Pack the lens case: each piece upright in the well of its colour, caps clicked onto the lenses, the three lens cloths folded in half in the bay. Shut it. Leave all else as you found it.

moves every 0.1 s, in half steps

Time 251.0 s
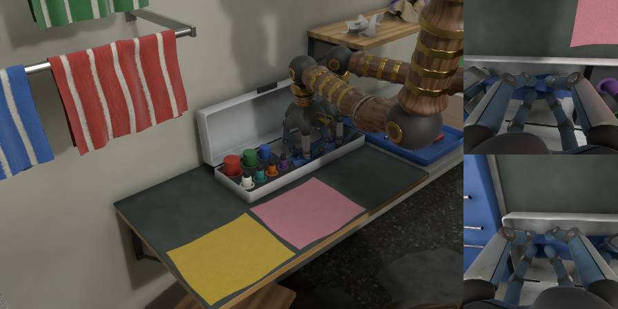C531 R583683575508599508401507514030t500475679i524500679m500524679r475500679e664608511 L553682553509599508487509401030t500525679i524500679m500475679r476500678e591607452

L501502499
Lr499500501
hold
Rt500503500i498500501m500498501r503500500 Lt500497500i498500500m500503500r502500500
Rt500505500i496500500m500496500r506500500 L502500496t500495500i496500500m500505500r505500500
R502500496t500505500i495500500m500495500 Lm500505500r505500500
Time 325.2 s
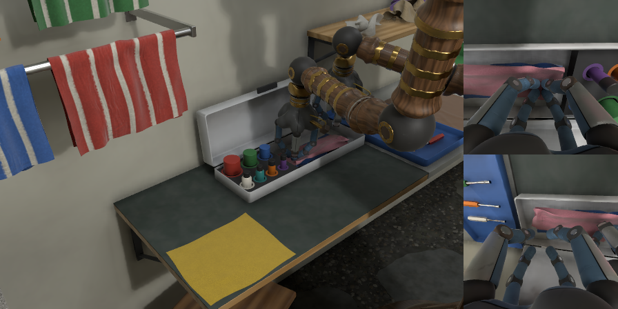C531 R579662574502595531401497513040t500470679i529500679m500529679r471500679e669610505 L544683553495600507485506401011t500515679i515500679m500485679r485500678e587608451

L500474500
R501498499 L500474503
L495474513
L492474521
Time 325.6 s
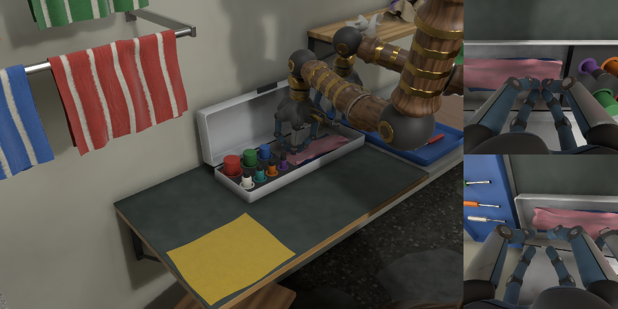C531 R579662574502595531401497513040t500470679i529500679m500529679r471500679e669610505 L543678554495600507486506401011t500516679i515500679m500485679r485500678e587607453

L492474524
L492476521
L494484514
hold
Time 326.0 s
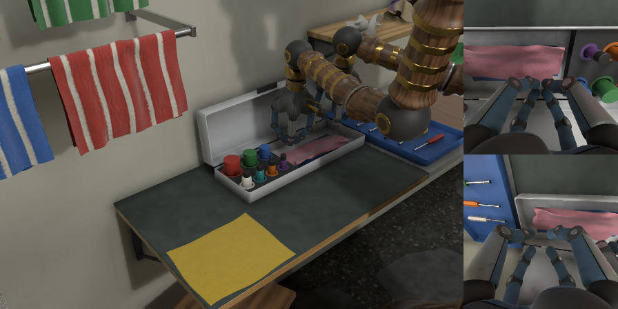C531 R579662575502595531401497513040t500470679i529500679m500529679r471500679e669610505 L541673559495600507486506401011t500516679i515500679m500484679r485500678e587606458

hold
hold
L500508503508500506500t500498499i498500499m500502499r501500499
L500516508518500513500t500493496i490500495m500509495r509500495
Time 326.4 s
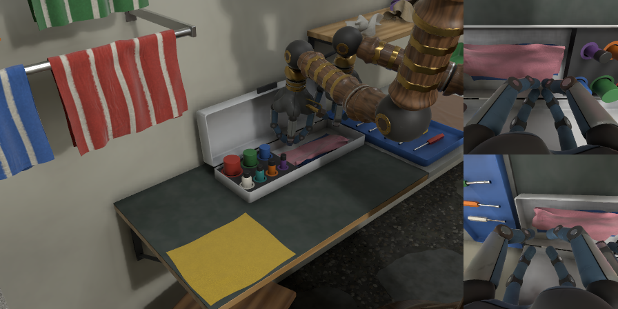C531 R579662574502595531401497513040t500470679i529500679m500529679r471500679e669610505 L541673560493599509486508401011t500515679i515500679m500485679r485500678e587606457

L498518510521500516500t500498499i498500499m500502499r502500499
L497518511521500516500t500494497i491500495m500509495r509500496
L498518510518500513500t500500501i499500499m500501500r501500500
L500518506515500510500t500499500
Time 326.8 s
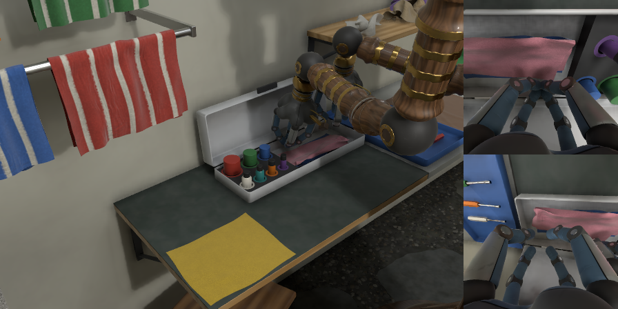C531 R579662574502595531401497513040t500470679i529500679m500529679r471500679e669610505 L540678563482596523484520403004t500512677i512500677m500488677r488500677e587608448

L501516504510500507500
L500514500t500501501i501500501m500499501r499500501
L500512500t500499499i498500499m500502499r502500499
L500512500t500498499
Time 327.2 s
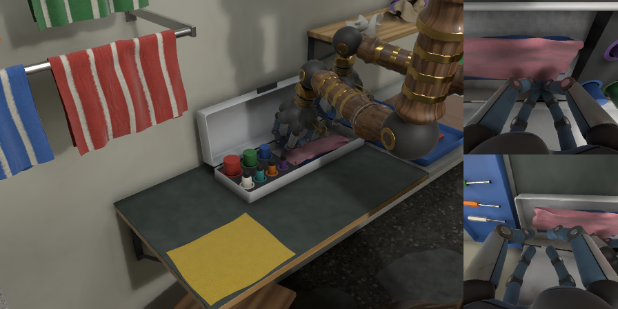C531 R579662574502595531401497513040t500470679i529500679m500529679r471500679e669610505 L539681563479594527484523404007t500513678i513500678m500487678r487500678e587609446

L500506500t500500501i500500501m500500501r500500501
Lt500498499i498500499m500502499r502500499
Lt500498499m500503499
Lt500501500i500500501m500500501r500500501
Lt500501501i501500501m500499501r499500501
L501500499
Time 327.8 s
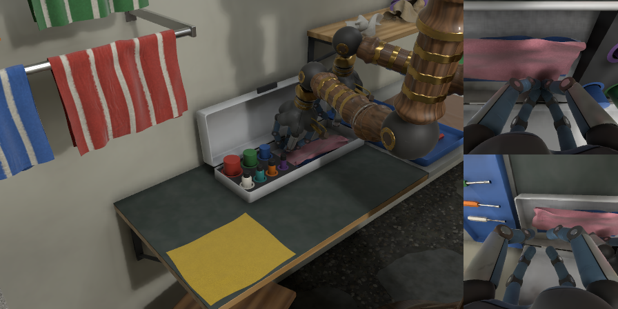C531 R579662574502595531401497513040t500470679i529500679m500529679r471500679e669610505 L539682564479594527484524404007t500514679i514500679m500487679r487500679e587609446

hold
L501500499
L500502500
hold
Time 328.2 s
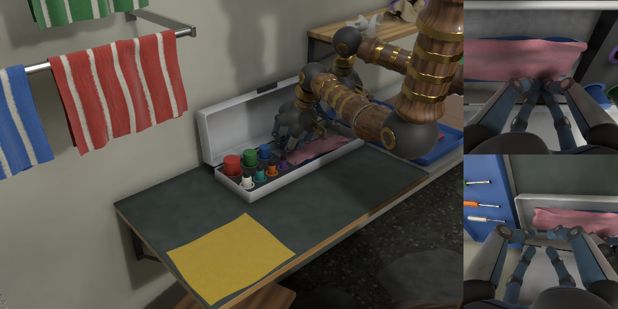C531 R579662574502595531401497513040t500470679i529500679m500529679r471500679e669610505 L539683564479594527484524404007t500514679i514500679m500486679r487500679e587609446

hold
L500502497
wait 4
L497502497
L495502494
L493500493
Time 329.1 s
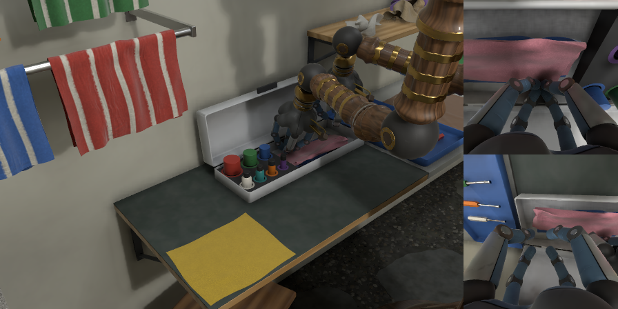C531 R579662574502595531401497513040t500470679i529500679m500529679r471500679e669610505 L539683563479594527484524404006t500512678i513500679m500486679r487500679e587609446

L493500490t500502501
L495502488
L495502488
L495502488t500503501
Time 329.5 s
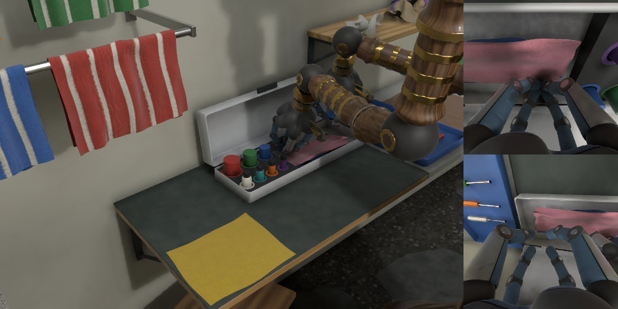C531 R579662574502595531401497513040t500470679i529500679m500529679r471500679e669610505 L538683562479594527484524404006t500512678i513500679m500486679r487500679e586609444

L496502487
L496502487
L498504489t500503502
L499504487i500501501
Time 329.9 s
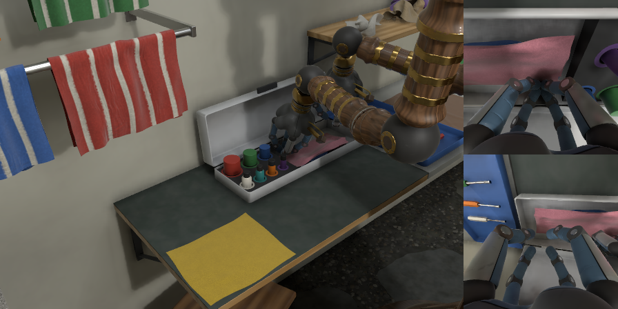C531 R579662574502595531401497513040t500470679i529500679m500529679r471500679e669610505 L537683560479594527484524404006t500512678i513499678m500486679r487500679e586609443

hold
Lt500504502
Lt500504502
Li501502501
Lt500505503
L502500496t500511503i508502501m500495500r495500500
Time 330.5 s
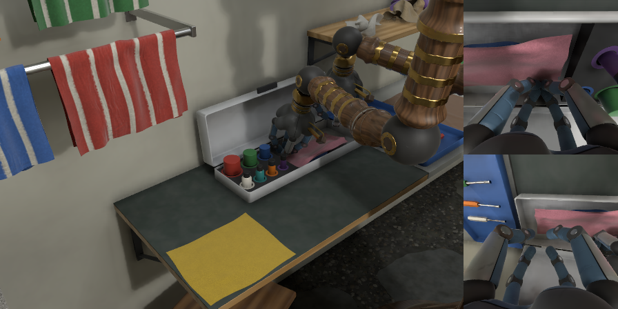C531 R579662574502595531401497513040t500470679i529500679m500529679r471500679e669610505 L537683559479594527484524404007t500513679i513500679m500486679r486500679e586610442

L502496496t500513502i510502500m500494499r494500500
L502490496t500513502i510501500m500495500
L500486497t500510502i504500500
L503476497500500497500t500504500i500499500
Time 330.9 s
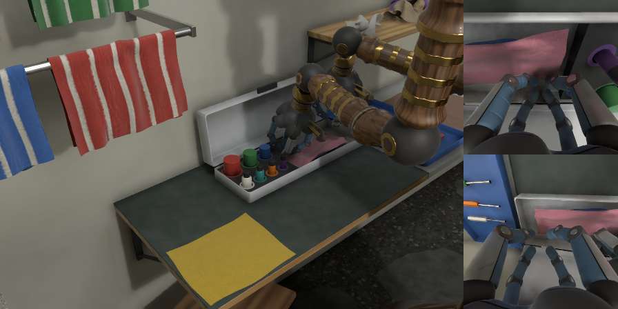C531 R579662574502595531401497513040t500470679i529500679m500529679r471500679e669610505 L537681559479594527484524404026t500527681i522501679m500481679r481500679e586610441

L504466496495500494500t500496499i498499500
L503460492493502493500t500493498
L503458492493502493500t500494499
L503458492492500491500
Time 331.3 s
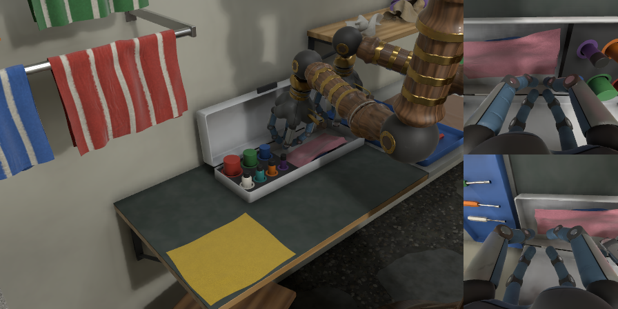C531 R579662574502595531401497513040t500470679i529500679m500529679r471500679e669610505 L538672557485596522484520403020t500520679i520500679m500481679r481500679e585609443

L503454489490500490500
L499452484492500488500
L498452483492500488500
L499462487495500491500
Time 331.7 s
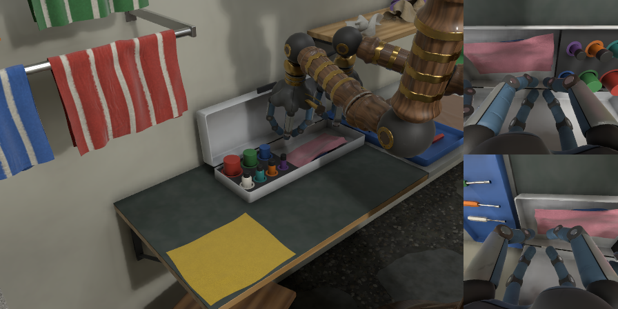C531 R579662574502595531401497513040t500470679i529500679m500529679r471500679e669610505 L538662554493598517486516402019t500520679i520500679m500481679r481500679e585609447

L500482494
L501496499499500499500
L501498499
hold
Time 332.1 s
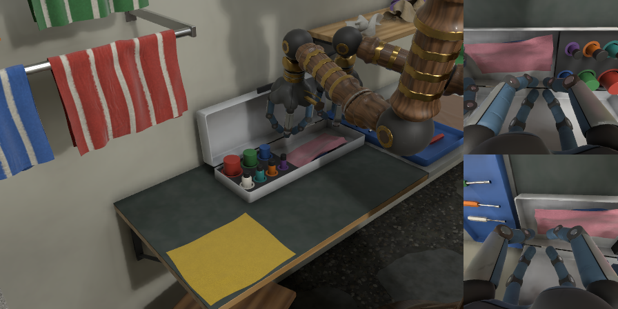C531 R579662574502595531401497513040t500470679i529500679m500529679r471500679e669610505 L538661554494598516486515402019t500520679i520500679m500481679r481500679e585608448

R506496486497500500500t500494500i506500500m500506500r494500500 L505496482499500501500t500505500i505500500m500494500r494500500
R516490461493500501500t500489500i512500500m500512500r488500500 L515492448496500501500t500511500i511500500m500489500r489500500
R522484444490500501500t500486500i515500500m500514500r485500500 L521488426494500500500t500516500i516500500m500484500r484500500
R523482440490500501500r489500500 L523486419493500498500t500517500i518500500m500482500r482500500
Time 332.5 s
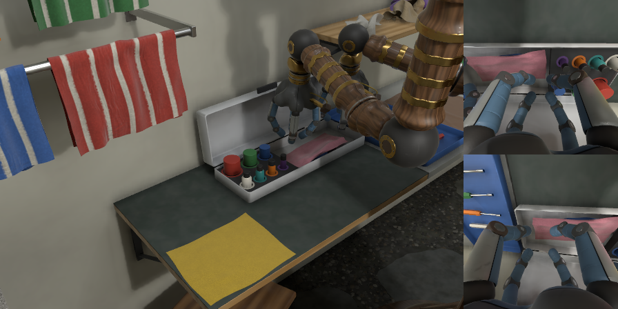C531 R582659566501597525401497513063t500458679i541500679m500541679r459500679e672610502 L541659542494599513486512402044t500533679i531500679m500469679r469500678e584610440

R523486440489500500500m500506500 L523486419492500500500t500515500i516500500m500484500r484500500
R523486443489500500500 L521488420492502500500m500489500
R512490442489500500500 L510492420492500500500
R495498436490502498500 L492498418492500500500
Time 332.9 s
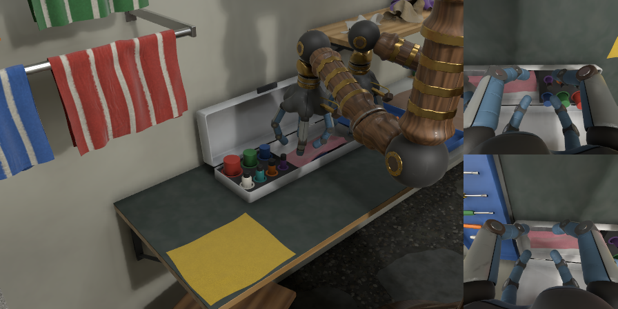C531 R586657554501598519401498514070t500455679i545500679m500545679r455500679e677611498 L544657526493599508486507401069t500545679i544500679m500456679r456500678e583611425

R480504431490502495500 L475504417493500498500
R470506430490500495500 L465506415493500498500
R467506427492500497500 L460508417490500498500e486496450
R467506427492500497500 L462508418490500498500
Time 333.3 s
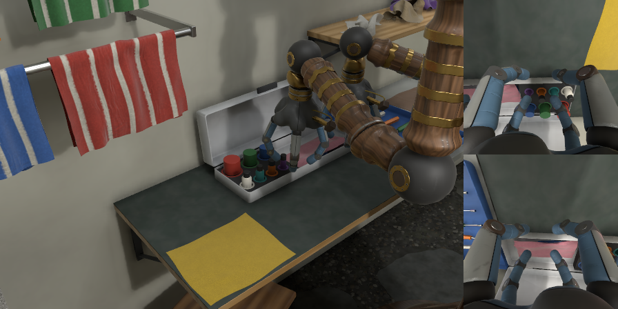C531 R579659536504599512401502514070t500455679i545500679m500545679r455500679e674611499 L536659506494600502485501401070t500545679i545500679m500455679r456500679e580610412

R469506428492500497500 L463506417492500500500
R469506428492500497500 L462506415490498501500
R466510431492500497500 L462510421
R463512434 L459512426493500501500
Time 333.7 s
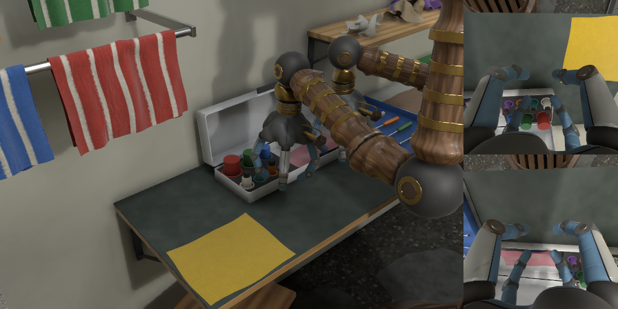C531 R571661520507600507401506514070t500455679i545500679m500545679r455500679e668610500 L527661487494600497486496401070t500545679i545500679m500455679r456500679e579608400

R458516438496500498500 L454516430
R458518441499500499500 L454518436497500503500
R457520442 L453520438497500506500
R457520442500500500500 L453520440
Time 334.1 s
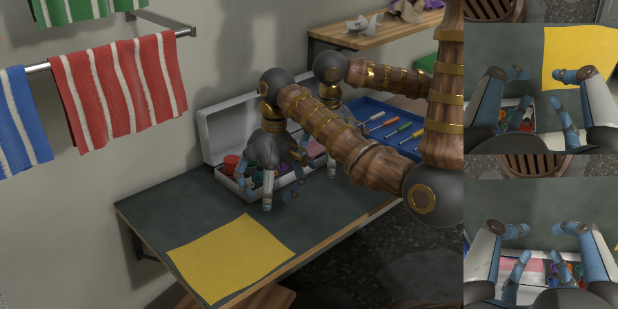C531 R561665507509599507401508515070t500455679i545500679m500545679r455500679e660609502 L516665473492600494486493401070t500545679i545500679m500455679r456500679e580606392

R457520442500500500500 L453520440497500503500e495492472
R457518445501500499500 L453520440496500504500
R468514456 L463514452
R487506480 L485506478
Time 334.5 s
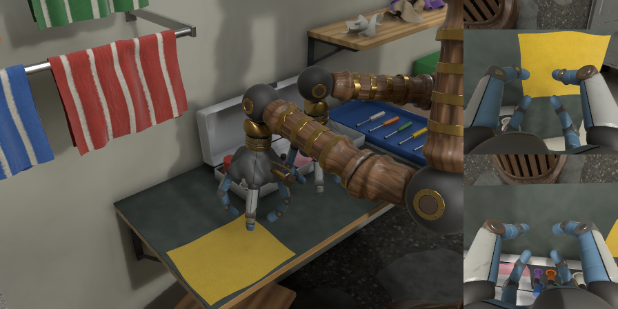C531 R553669496511599508402509515070t500455679i545500679m500545679r455500679e649606502 L507669462491599492486491401070t500545679i545500679m500455679r456500679e579605387

hold
L504496502
hold
hold
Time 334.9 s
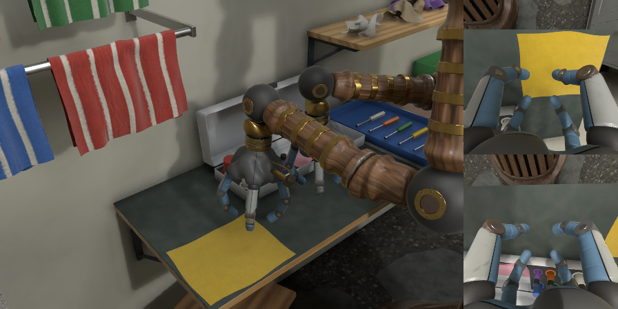C531 R553669496510599507401509515070t500455679i545500679m500545679r455500679e650606502 L507669462491599492486491401070t500545679i545500679m500455679r456500679e579605387

R501498499
hold
hold
hold
hold
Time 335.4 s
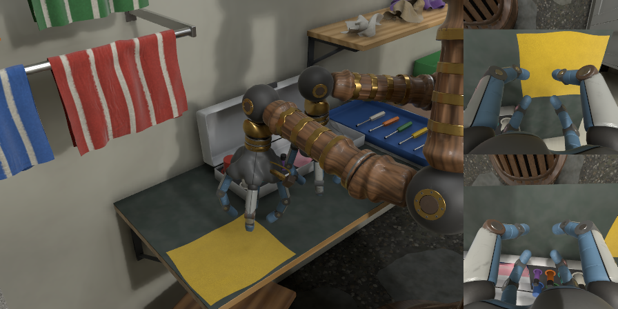C531 R553669496510599507401509515070t500455679i545500679m500545679r455500679e650606502 L507669462491599492486491401070t500545679i545500679m500455679r456500679e579605387

B500506500
B500517500
L500500497 B500529500
B500538500
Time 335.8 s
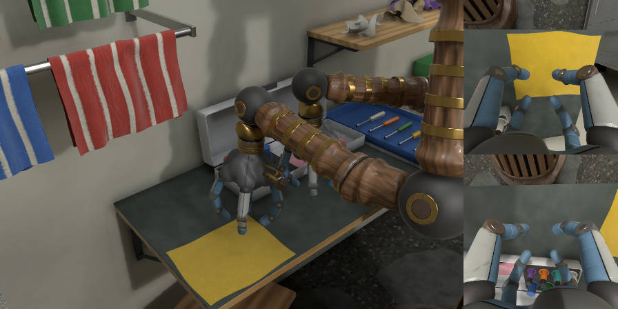C531 R548669493509599507401508515070t500455679i545500679m500545679r455500679e644606498 L502669458490599492486490401070t500545679i545500679m500455679r456500679e574605383

R496500493 B500545500
B500549500
B500550499
B500547499
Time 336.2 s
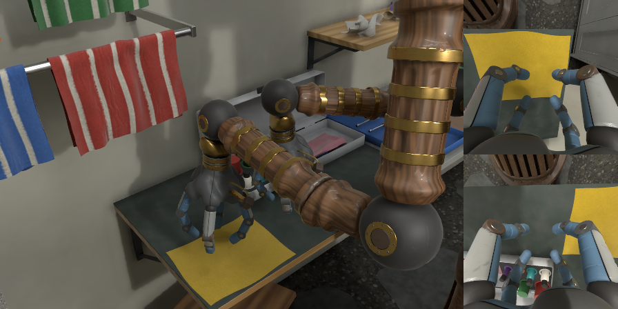C531 R528669478510599508401509515070t500455679i545500679m500545679r455500679e627606485 L482669443491599492486491401070t500545679i545500679m500455679r456500679e557605370

B500542500
B500535500
B500525500
B500514500
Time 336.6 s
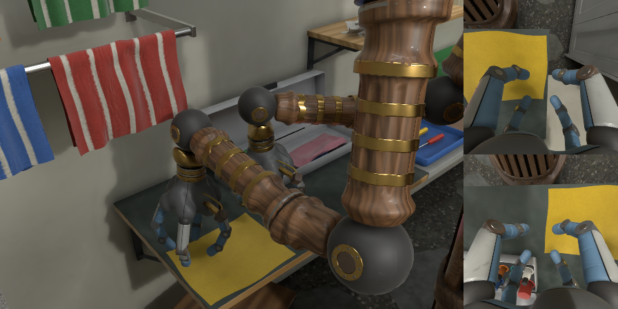C531 R518669470510599508402509515070t500455679i545500679m500545679r455500679e615606476 L472669435491599492486491401070t500545679i545500679m500455679r456500679e544605361

hold
hold
hold
hold
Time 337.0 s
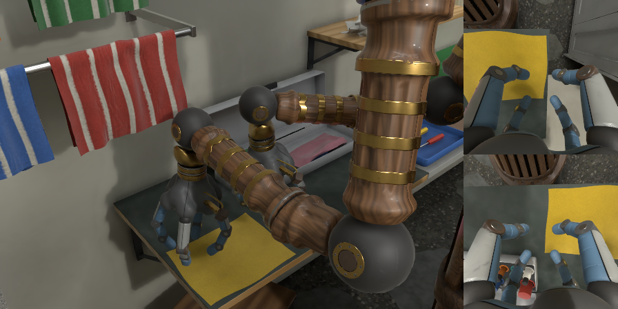C531 R518669470510599507401508515070t500455679i545500679m500545679r455500679e615606475 L472669436490599492486491401070t500545679i545500679m500455679r456500679e544605360

hold
hold
hold
hold
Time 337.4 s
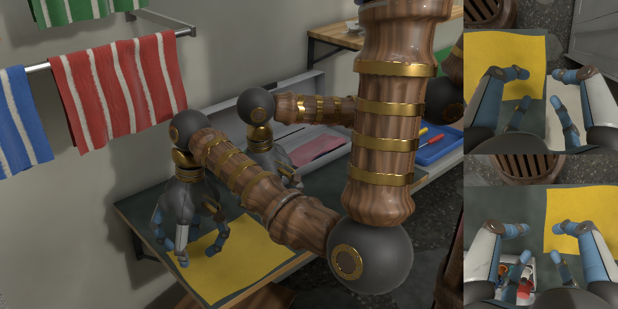C531 R517669469510599507401509515070t500455679i545500679m500545679r455500679e614606475 L471669435491599492486491401070t500545679i545500679m500455679r456500679e543605360

hold
hold
R502516496 L499514496
R497532491501500499500 L493532490
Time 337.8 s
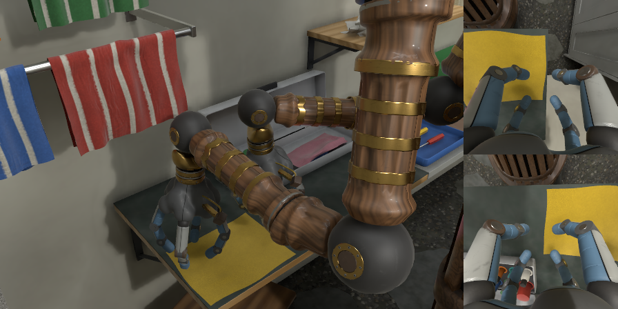C531 R518671469510599507401509515070t500455679i545500679m500545679r455500679e614606475 L471671435491599492486491401070t500545679i545500679m500455679r456500679e543605360

R496538490 L493538487500500503500
R497536491 L493536490
R500534492500498500500 L495532491500498503500
R502530493 L497528494
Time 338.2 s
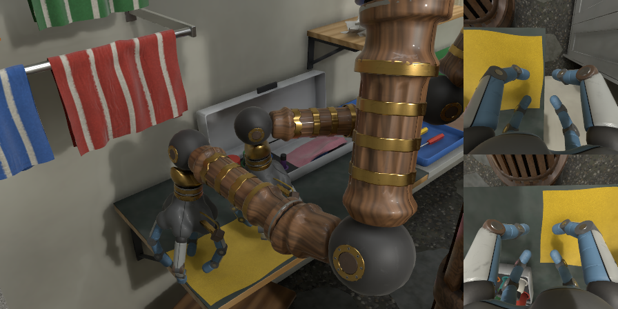C531 R516680467511599508402510514070t500455679i545500679m500545679r455500679e612605475 L469680432489599492487490401070t500545679i545500679m500455679r456500679e544604359

R502524496 L502524496
R501518499 L501520499
R501510499
R503502500 L503500500
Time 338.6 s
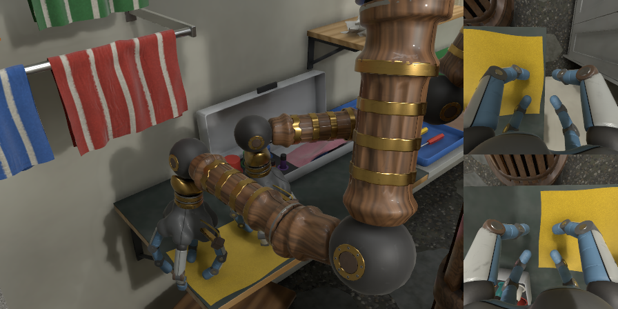C531 R516684467511599508402510514070t500455679i545500679m500545679r455500679e612605475 L468684432489599492487490401070t500545679i545500679m500455679r456500679e544605359

hold
R503498500
L503498500
R503502500 L503502500
R503506500 L501504499
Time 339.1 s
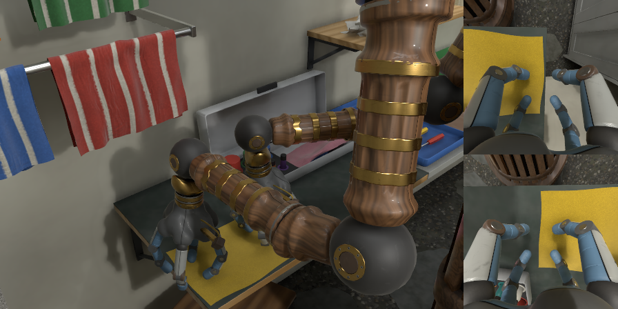C531 R516684467511599508401510514070t500455679i545500679m500545679r455500679e612605475 L469684432489599492487490401070t500545679i545500679m500455679r456500679e544605359

R503506500
R503506500 L503500500
L503500500
L501502499
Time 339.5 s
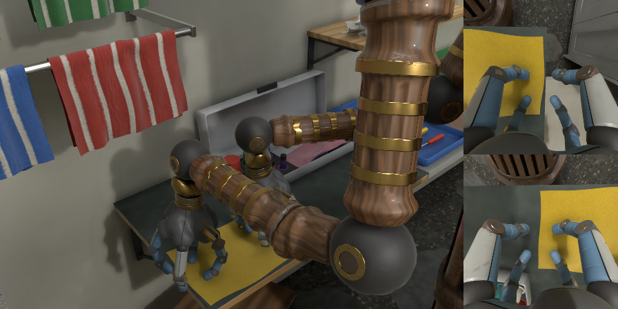C531 R516685467511599508401509514069t500455679i544500678m500544678r455500679e612605475 L469684432489599492487490401070t500545679i545500679m500455679r456500679e544605359

R506506500 L501502499
L501502499
Ri501501501
Rm501502501 L501502499
hold
Lm500499501
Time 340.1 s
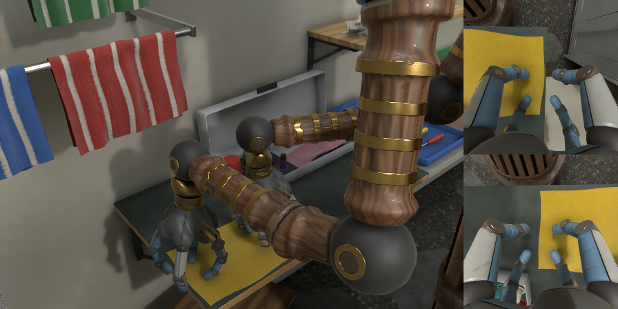C531 R516685467510599507401509514070t500455679i544500678m499544678r455500679e612605475 L469685432489599492487491401069t500545679i544500679m500456679r456500679e544605360

Ri501501502 Li500499501
Rm501502502
R503506500t500502500i499501501m501499501r503500500 L501504499t500497500i498499501m500502501r502500501
R500510497t500508500i493500500m501493500r508500500 L504508502t500491500i493499500m500507500r508500500
R497512494t500511500i488501500m501488500r512500500 L508510503t500488500i488499500m500512500r512500500
R497512494t500512500i488502500m502488500r512500500 L510510505t500488500i488498500m501512500r513500500
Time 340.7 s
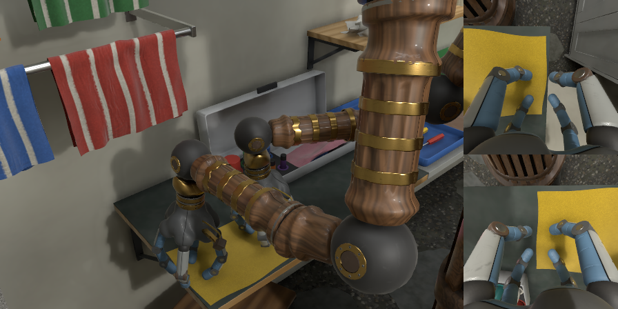C531 R515685466510599507401509514057t500462679i540497679m498539679r462500679e611605475 L469685433490599493487491401057t500537679i540503679m497460679r462500679e544605360

R497512497t500512500i502503500m502489500r512500500 L508510503t500487500i488497500m503512500r512500500
R497512500t500511500m502488500r512500500 L508510500t500492500i488498500m504513500r511500500
R499510499t500504498i491505498m502493498r507500497 L509508497t500494500i494498500m505512500r506500500
R502508496t500509495i478504494m501484493r516500492 L509508495t500497500i495498500m505507500r505500500
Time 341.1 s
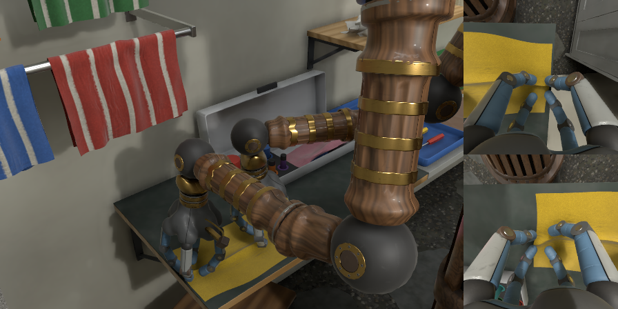C531 R514685465510599507401509514031t500475678i535497677m499526678r476500678e609604475 L471685435489599493487492401033t500525679i526501679m495472680r475500679e544605360

R504508496t500515491i467503488m502475486r524500486 L507508493i496498500m505507500
R501506499t500516492i471502487m501476487r523500487 L507506493t500496498i494499498m505507497r507500497
R499500496m500485492r514500492 L507506496t500491496i488499495m505513494r513500494
R497498497t500488507i516501509m499514509r486501509 L507506499t500501500i499499500m505502500r499500500
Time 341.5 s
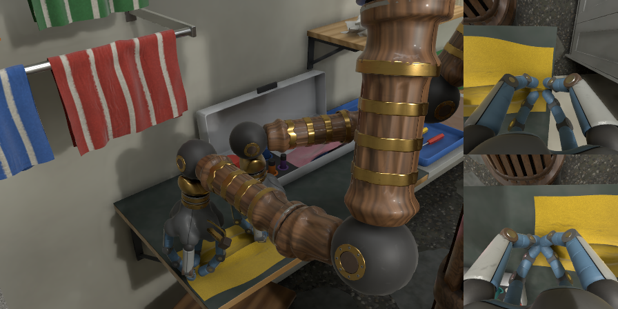C531 R513687464511599508401510514004t500487672i511499669m501510670r491499670e608604474 L472686435489599492487491401017t500518677i518500676m499481676r484500676e544605359

R499502499499500501500t500490506i512501508m499511507r489501507 L507502502499500499500t500503501
R501506499t500500501i500501502m499499501r501501501 Lt500505502i506499503
R504510499500500503500t500513493i484501491m500484491r518500489 L504504502501500499500i506500503m501495503
R504510499t500514492i483501491m500483490r520500488 L504506502i506500503m501494503
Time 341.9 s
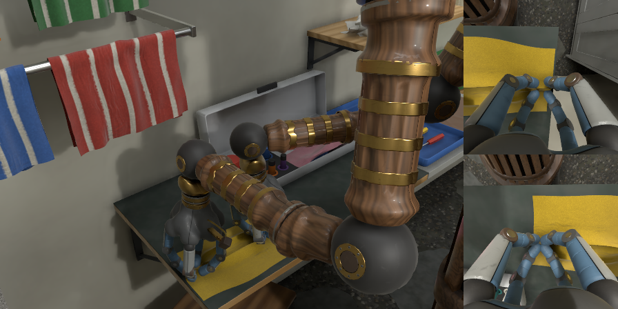C531 R513687464510599508401509514005t500485673i512499671m500510672r489500672e608604474 L472686435490599493487492401021t500523679i519501677m499482677r477500679e544605360

R503506500t500508496i490501495m500490494r512500493 Li507499503m502493503
Rt500504499i495501498m500494497r508500496 Li508499504m502492504
Rt500503499i497501498m500496498r506500497 Li509499504m502491504
Rt500501500i498501500m500498500r504500499 Li510498505m502490505
Rt500500501i501501501m500500501r502500500 Lm502489505
Rt500498502i503501502m499502502r500500501 Li511498505m503488505
Rt500501500i500501500m499500500r502501499 Lt500497500i504499504m501496504r503500500
R503506500t500507496i490501495m499490494r511501493 L508504503t500495500i500499502m501500502r505500500
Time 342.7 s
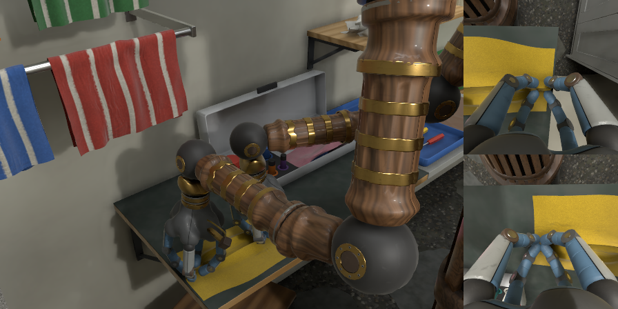C531 R513687464510599508401509514006t500485675i513499673m501511673r489499674e608604474 L472686435490599493487492401021t500522679i519500677m500481677r477500679e544605360

R501506499t500512493i484501490m499484489r518501488 L510502505i499499502m500501502
Lt500495500i498499501m501502501r505500500
Lt500495500i498498501m502502501r505500500
Lt500495500i497498501m502503501r505500500
